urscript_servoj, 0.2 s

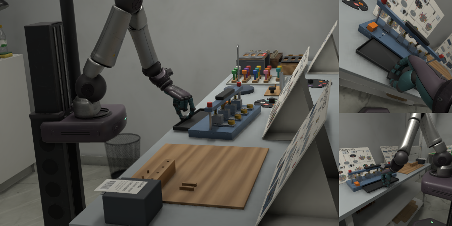R joints -6 28 51 131 91 -58 -43, 372 209 23, 8 -2 -100, 96 -26 8, 17, tips 15 30 124, 24 62 126, 6 62 125, -10 43 56, -22 42 51. Torso joints 579. Base. Camera 717 -1793 568, -19 95 -25, 98 18 -6
servoj([-0.1034, 0.4961, 0.8896, 2.2843, 1.5940, -1.0123, -0.7556])
rq_move(210)
set_thumb([0.015, 0.030, 0.124])
set_index([0.024, 0.062, 0.126])
set_middle([0.006, 0.062, 0.125])
set_ring([-0.010, 0.043, 0.056])
set_little([-0.022, 0.042, 0.051])
set_torso([0.579])
set_base([0.000, 0.000, 0.0000])

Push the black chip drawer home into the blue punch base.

servoj([-0.0765, 0.4923, 0.8804, 2.2809, 1.5733, -0.9850, -0.7818])
rq_move(249)
set_thumb([0.018, 0.057, 0.114])
set_index([0.021, 0.046, 0.120])
set_middle([0.005, 0.049, 0.118])
set_little([-0.021, 0.041, 0.052])
set_base([0.000, 0.000, -0.0001])
